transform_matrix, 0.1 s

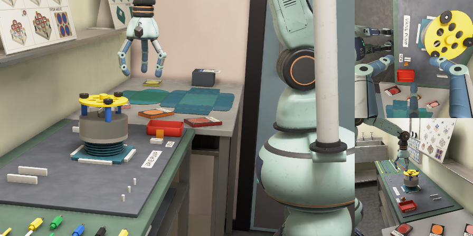R 416 71 249, 0 0 -100, 92 -38 0, 80, tips 0 -54 146, 39 23 147, -39 23 147. Base. Camera 67 1431 465, 17 -95 -24, -98 -18 3
matrix: 0.382 0.924 0.000 0.416 0.924 -0.382 -0.002 0.071 -0.002 0.001 -1.000 0.249; gripper: 0.080; thumb: 0.000 -0.054 0.146; index: 0.039 0.023 0.147; middle: -0.039 0.023 0.147
base: 0.000 0.000 0.000

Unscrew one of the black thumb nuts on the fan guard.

matrix: 0.771 0.636 0.005 0.441 0.636 -0.771 0.001 0.080 0.004 0.002 -1.000 0.245; gripper: 0.062; thumb: 0.000 -0.045 0.146; index: 0.029 0.017 0.147; middle: -0.029 0.017 0.147
